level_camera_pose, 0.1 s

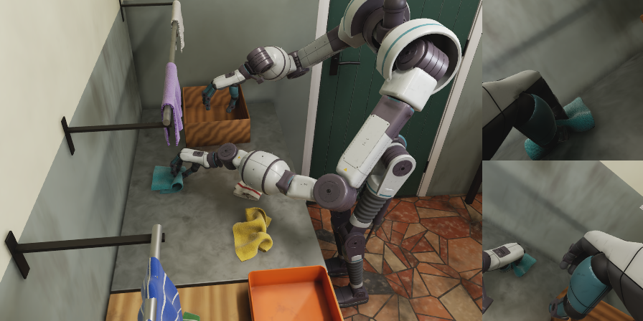R -98 848 1487, -26 97 -3, -96 -26 -9, 64, tips 22 16 153, 30 100 155, 6 100 155. L -263 1068 1338, -56 83 8, 82 56 -12, 5, tips 16 -39 153, 26 -64 155, 6 -65 155. Base. Camera 1913, 0 60 80, 100 1 0
R476712622474597497404474491064t500500500i500500500m500500500 L434767584444583508582556488005t500500500i500500500m500500500 B500500500

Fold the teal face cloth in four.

L436769584444583508582556488000t508472491i503519492m501511495
